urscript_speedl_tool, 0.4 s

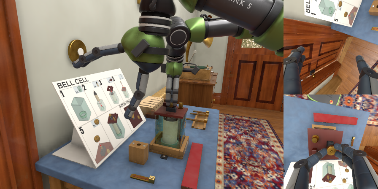R 109 191 622, -4 98 -18, -21 -18 -96, 16, tips 0 -17 145, 12 16 146, -12 17 146. L -75 87 379, -69 71 16, 69 71 -16, 126, tips 0 75 145, 12 -74 147, -12 -74 147. Base. Camera 378, 0 26 97, 100 -1 0

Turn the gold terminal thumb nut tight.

speedl(in_tool([0.004, 0.002, 0.000, -0.01, -0.39, 2.19]), a=5) # right
rq_move(252) # right
set_thumb([0.000, -0.003, 0.002]) # right
set_index([0.000, 0.002, 0.000]) # right
set_middle([0.000, 0.004, 0.000]) # right
speedl(in_tool([0.000, 0.000, 0.000, 0.00, 0.00, 0.00]), a=5) # left
rq_move(0) # left
set_thumb([0.000, 0.000, 0.000]) # left
set_index([0.000, 0.000, 0.000]) # left
set_middle([0.000, 0.000, 0.000]) # left
set_base([0.000, 0.000, 0.000])
